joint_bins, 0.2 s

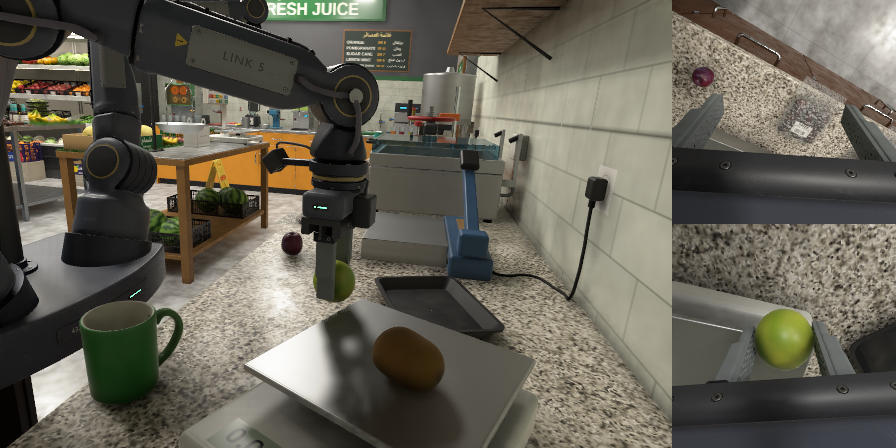R joints -11 49 11 64 -28 76 35, 578 -87 129, 0 0 -100, 13 99 0, 50. L joints 2 -13 -28 82 -24 98 -12, 234 493 332, 0 0 -100, -41 91 0, 110. Torso joints 528. Camera 674 -586 341, -18 95 -26, 98 20 4

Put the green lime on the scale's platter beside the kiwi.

136 134 126 99 129 145 109 112 128 128 128 128 128 128 128 255 128
